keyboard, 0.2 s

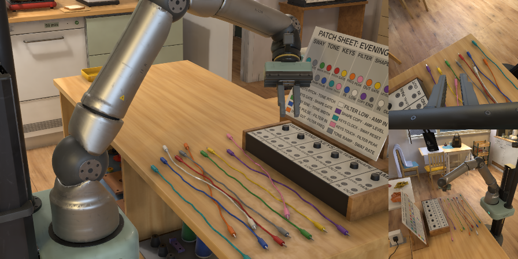R 223 434 1144, -2 71 -71, -100 0 3, 21. Base. Camera 677, 0 39 92, 100 0 0

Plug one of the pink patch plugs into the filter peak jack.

> f21
